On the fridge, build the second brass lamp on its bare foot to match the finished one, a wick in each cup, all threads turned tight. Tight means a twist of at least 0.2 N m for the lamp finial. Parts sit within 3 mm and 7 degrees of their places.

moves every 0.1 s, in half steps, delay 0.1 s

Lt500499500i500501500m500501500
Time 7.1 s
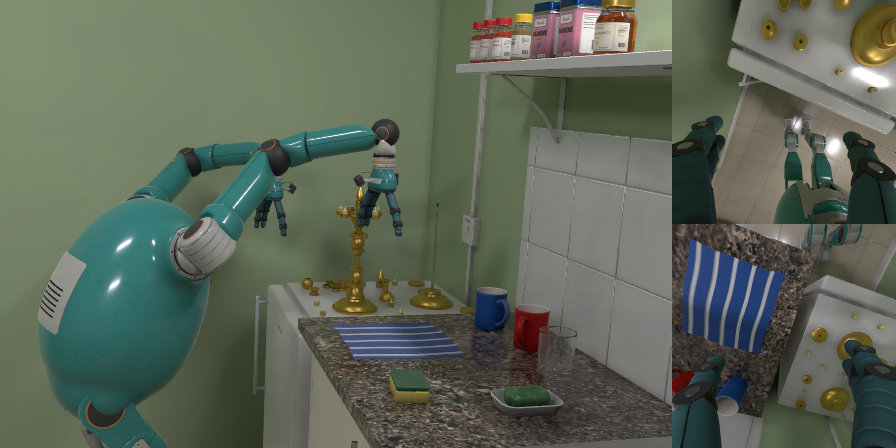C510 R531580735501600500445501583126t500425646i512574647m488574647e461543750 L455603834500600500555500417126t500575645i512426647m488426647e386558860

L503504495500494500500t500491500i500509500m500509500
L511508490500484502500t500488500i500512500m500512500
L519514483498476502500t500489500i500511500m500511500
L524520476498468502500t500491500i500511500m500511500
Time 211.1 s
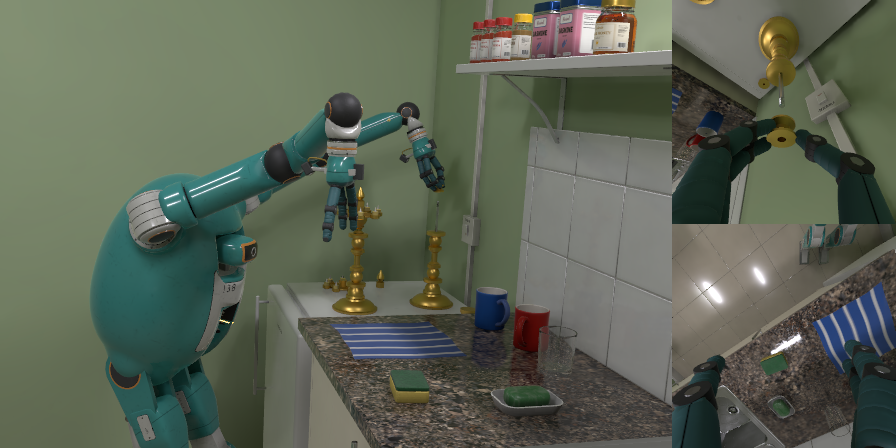C510 R503565633500600499530501596126t500425646i512574647m488574647e472540692 L581564834543588481554492584022t500520645i512483646m488479646e488545849

L504522499500500510500
L504528501500500512500
L502528502500500510500
L500526500501500506500
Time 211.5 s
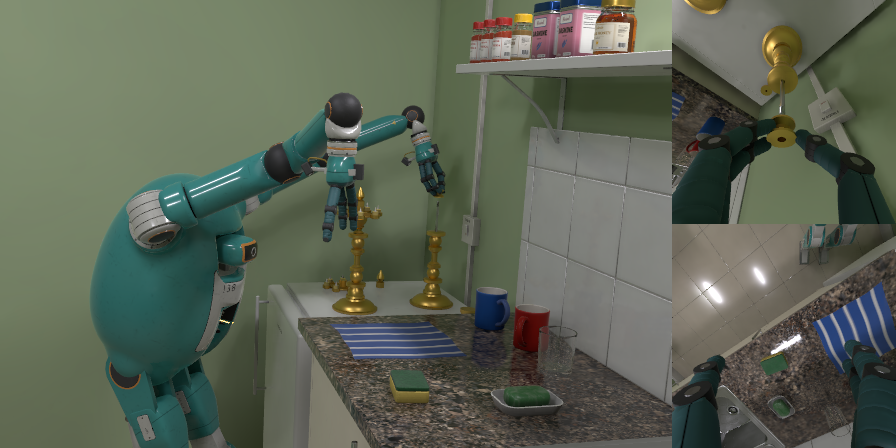C510 R503565633500600499530501596126t500425646i512574647m488574647e472540692 L581570834536591480555496584022t500520645i512483646m488479646e492546846

L498524502
L498522502
L500524500
L502528500
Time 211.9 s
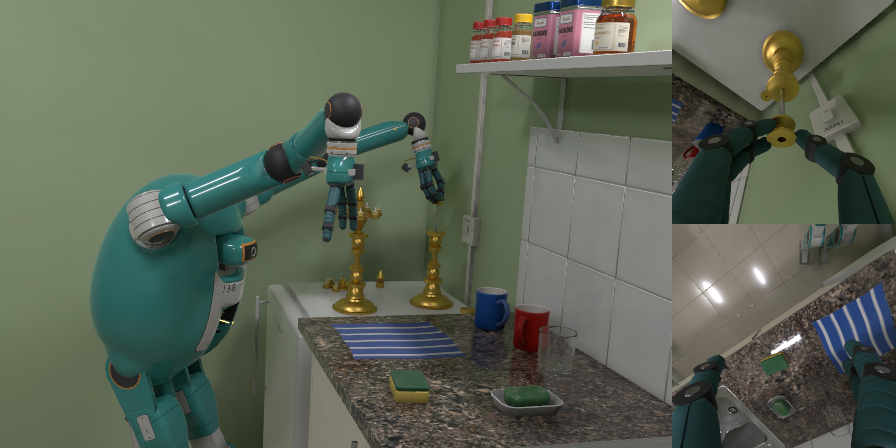C510 R503565633500600499530501596126t500425646i512574647m488574647e472540692 L581575835535592481555496584022t500520645i512483646m488479646e491548848

L500536500
L498548500
L500558500
L500556500
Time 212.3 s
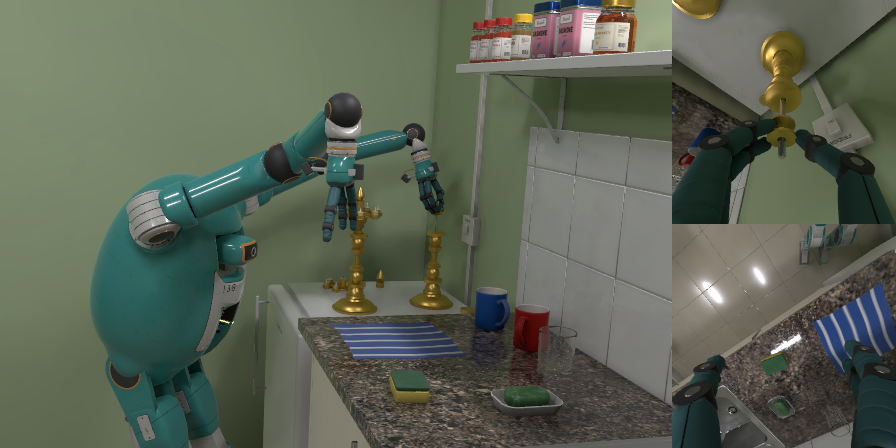C510 R503565633500600499530501596126t500425646i512574647m488574647e472540692 L581586835535592481555496584022t500520645i512483646m488479646e489552852

L500550500
L500538500
L500524500t500494498i500503499m500507498
L500512500t500498500i500501500m500502500
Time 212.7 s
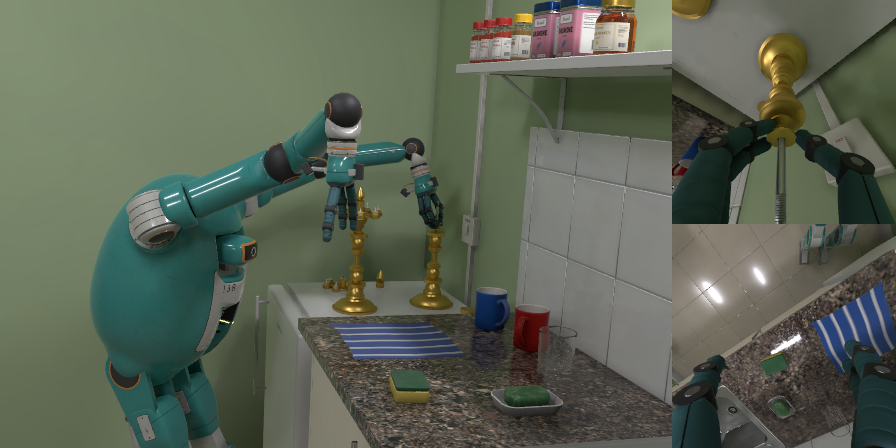C510 R503565633500600499530501596126t500425646i512574647m488574647e472540692 L581595835535592481555496584022t500520645i512483646m488479646e488554855

L500506500t500501500i500499500m500499500
L500504500t500502500i500498500m500498500
Lt500503500i500496500m500497500
Lt500504500i500495500m500496500
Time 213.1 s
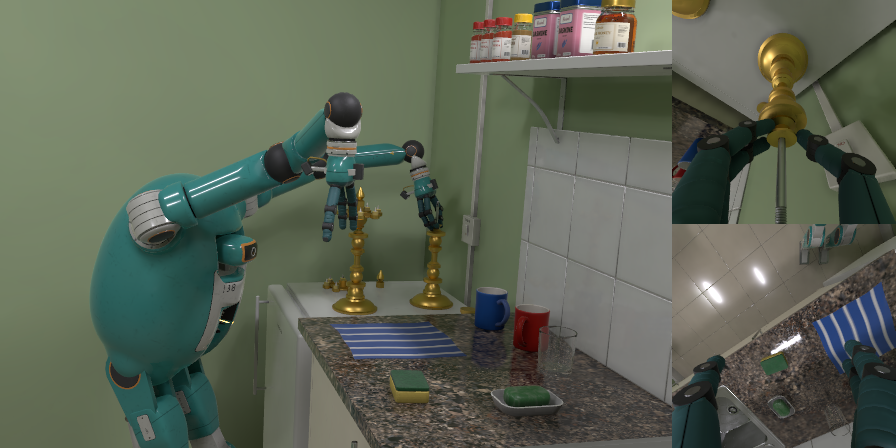C510 R503565633500600499530501596126t500425646i512574647m488574647e472540692 L581595835535592481555496584026t500523645i512481646m488477646e488555855

Lt500509500i500489500m500491500
Lm500494500
Li500492501
hold
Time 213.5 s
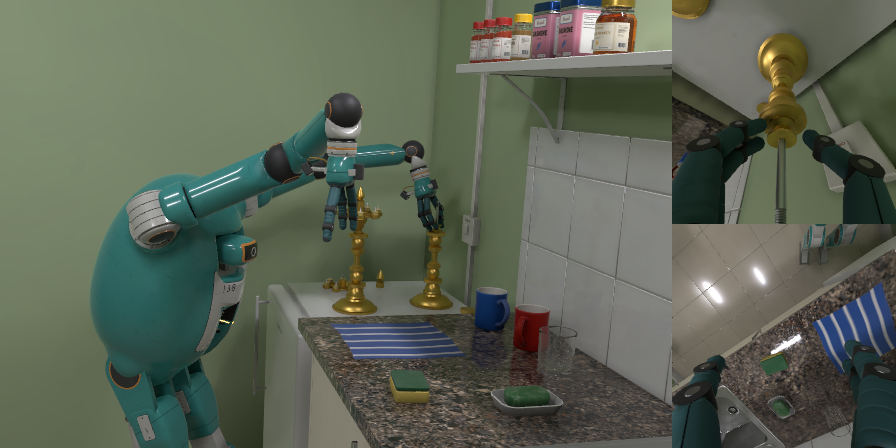C510 R503565633500600499530501596126t500425646i512574647m488574647e472540692 L581596835535592481555496584043t500531646i512471646m488470647e488555855

L496496503t500504500i500495500m500496500
L480486513t500507500i500493500m500493500
L465470524500494500500
L464448528498484500500
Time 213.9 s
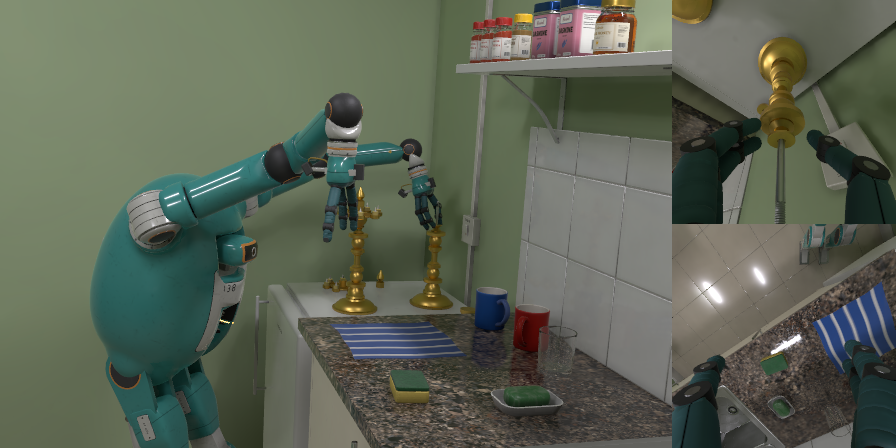C510 R503565633500600499530501596126t500425646i512574647m488574647e472540692 L577592837536592482553496585054t500536646i512465647m488465647e484553858

L474430526498476500500
L489426518500470500500
L502428510500468498500i500499500
L509430507500466498500
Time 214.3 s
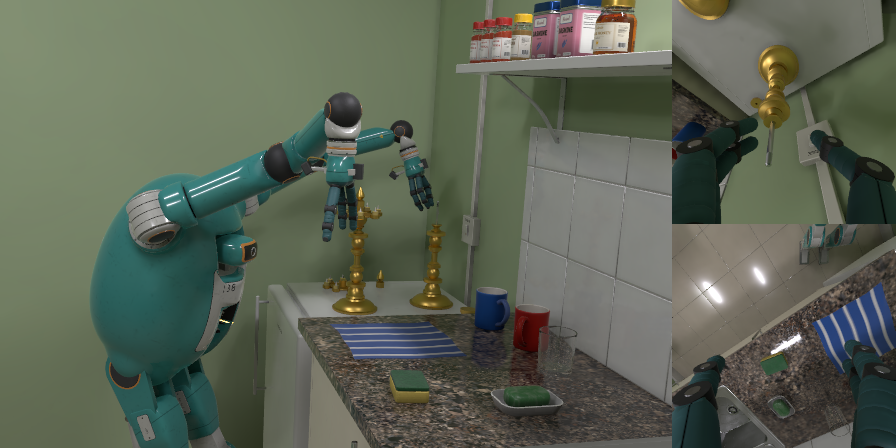C510 R503565633500600499530501596126t500425646i512574647m488574647e472540692 L574577842540591489534497594057t500538645i512464647m488464647e482549858

L511432506500466500500
L511432504500468500500
L513432504500468498500e522468460
L513432504500466498500e523464454
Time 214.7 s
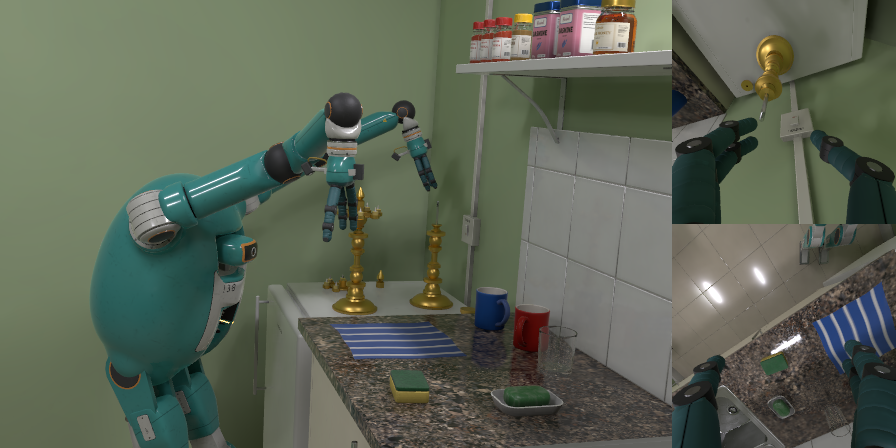C510 R503565633500600499530501596126t500425646i512574647m488574647e472540692 L577561844542591498509498600058t500538646i512463647m488463647e487544850

L511436504500468498500e526462449
L509450503502474500500
L507464503502482500500
L504480501
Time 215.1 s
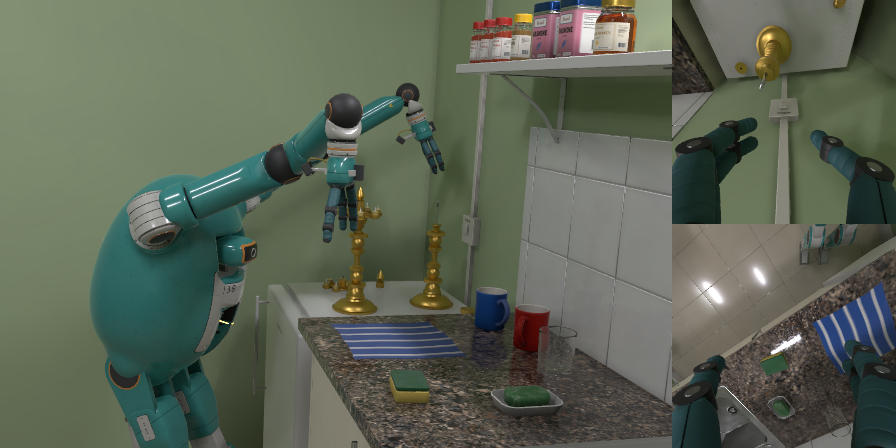C510 R503565633500600499530501596126t500425646i512574647m488574647e472540692 L579550844542590507490498599058t500538646i512463647m488463647e491537840

hold
hold
L500502500500498500500
hold
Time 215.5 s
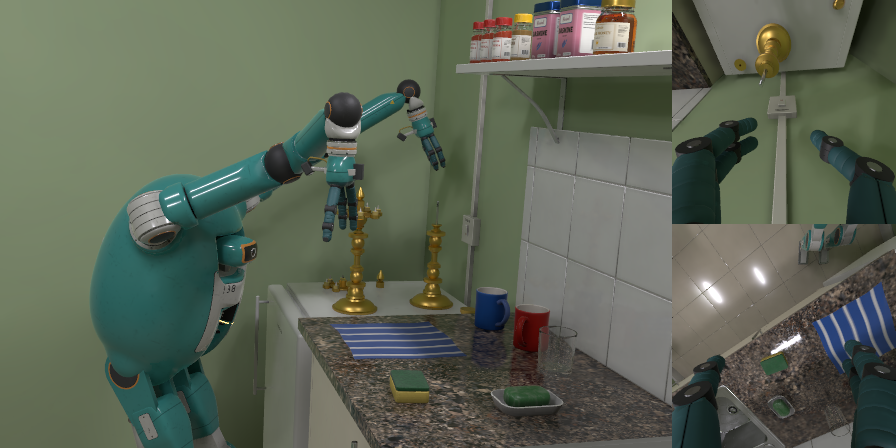C510 R503565633500600499530501596126t500425646i512574647m488574647e472540692 L579549844542590507488497599058t500538646i512463647m488463647e492536839

hold
B501497498
B503492494
B505486489
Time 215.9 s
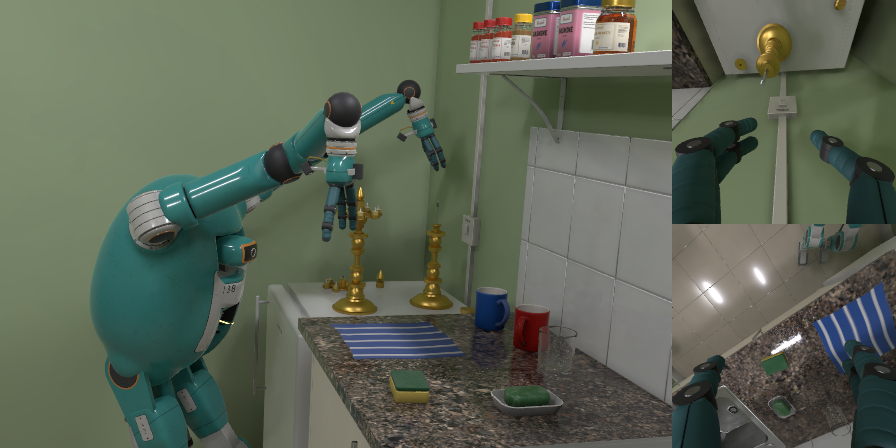C510 R502565631500600499530501595126t500425646i512574647m488574647e472540690 L580549842542590507489498599058t500538646i512463647m488463647e492536837

B507480485
B509476482
B511472479
B512469476
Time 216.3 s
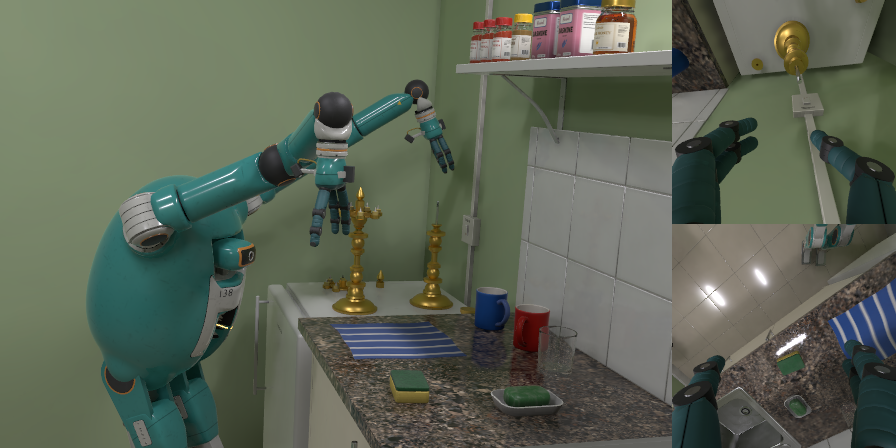C510 R496565615500600499535501594126t500425646i512574647m488574647e469540675 L585549821543590505494498600058t500538646i512463647m488463647e498536821

B512467474
B513465473
B513464473
B513464473
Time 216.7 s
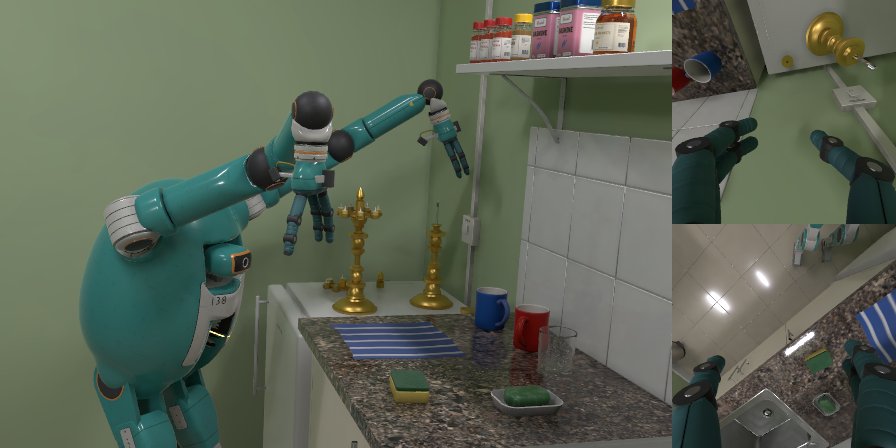C510 R486565591500600499543501590126t500425646i512574647m488574647e464540654 L592549790543590501502497600058t500538646i512463647m488463647e504536797

B513466474
B512468475
B511470477
B510473480
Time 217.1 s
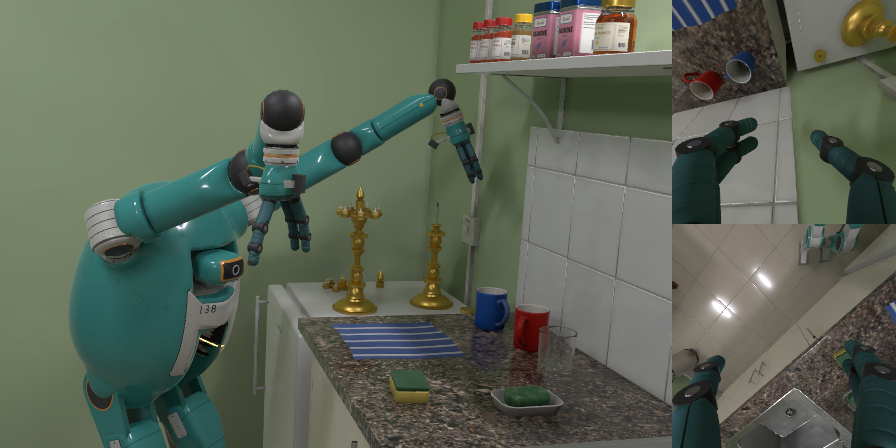C510 R475565569500600499550501587126t500425646i512574647m488574647e457540634 L595549759543590498510497599058t500538646i512463647m488463647e509536773

B508477483
B506482486
B505488490
B503493495
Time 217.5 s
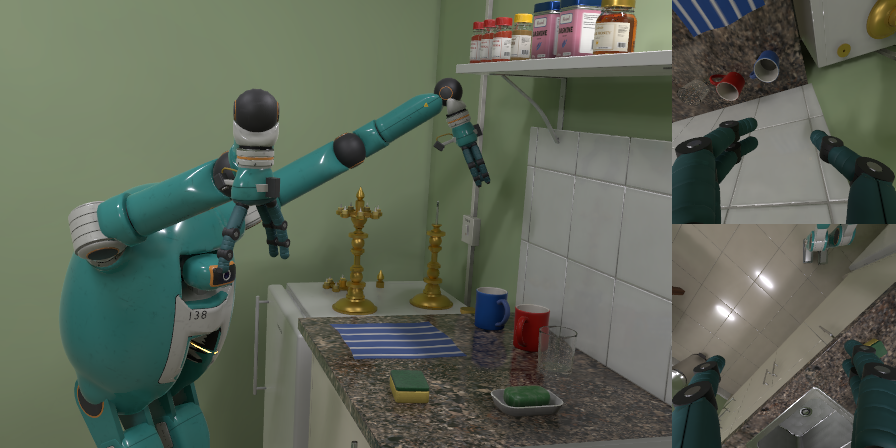C510 R467565557500600499554500584126t500425646i512574647m488574647e452540623 L596549742543590496514497599058t500538646i512463647m488463647e510536760

hold
hold
hold
hold
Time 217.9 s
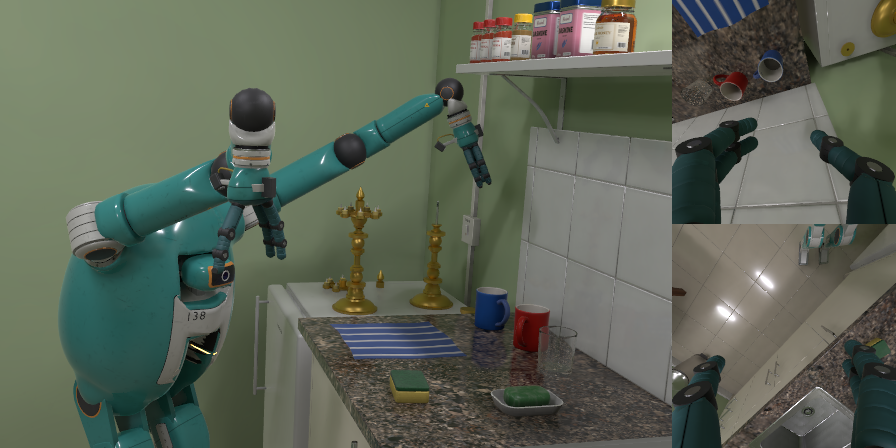C510 R467565557500600499554501584126t500425646i512574647m488574647e452540622 L596549742543590496515498599058t500538646i512463647m488463647e510536759

hold
L498522514500492500500
L495544533500482500500
L492564550500474500500
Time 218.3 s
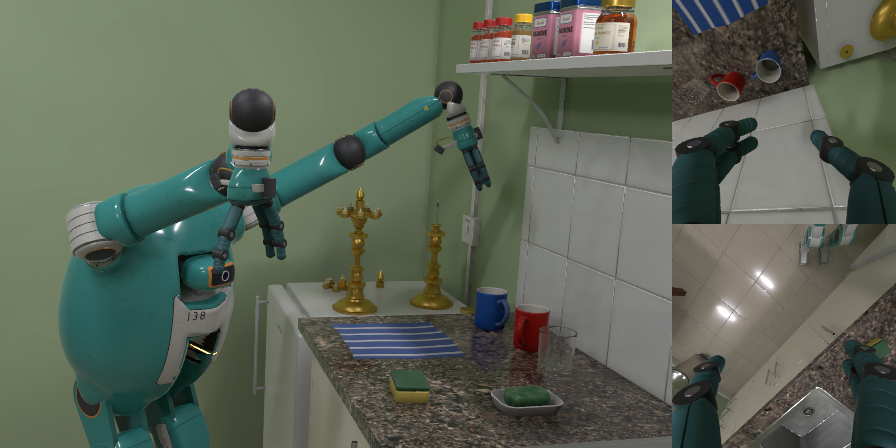C510 R467565557500600499554501584126t500425646i512574647m488574647e452540622 L596554745543590499508497600058t500538646i512463647m488463647e509539765

L491578556498470498500
L493584560498468498500
L497582559500468500500
L505582558500468500500
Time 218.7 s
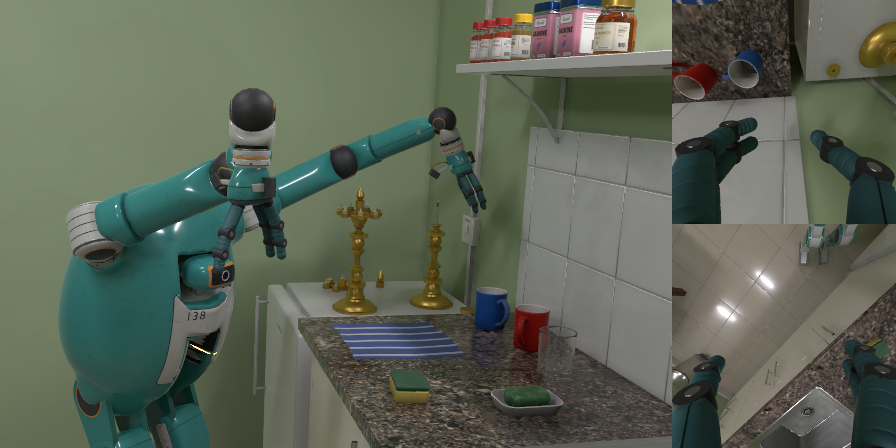C510 R467565557500600499554501584126t500425646i512574647m488574647e452540622 L594572758543590509484498599058t500538646i512463647m488463647e505547779

L514582559500468500500
L524580559500470500500
L534580557500472500500
L539578554500472500500
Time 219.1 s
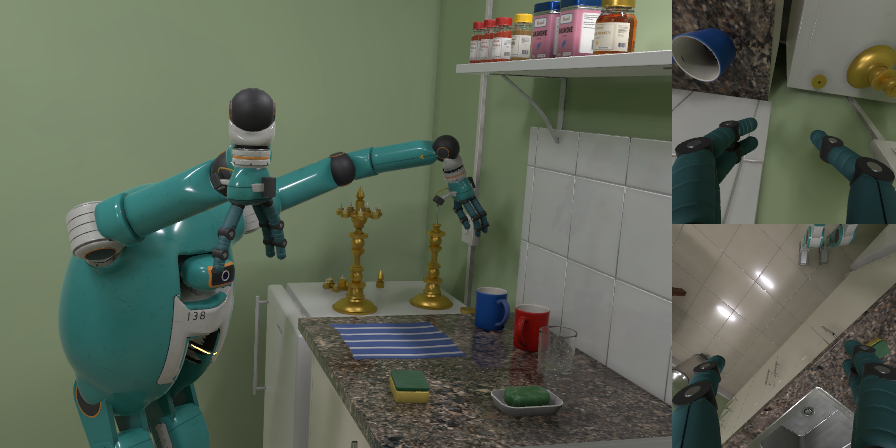C510 R467565557500600499554501584126t500425646i512574647m488574647e452540622 L599590771540590518462498592058t500538646i512463647m488463647e506552781

L541576552500472498500
L539576554500470498500
L537580555500470498500
L526584550500470498500
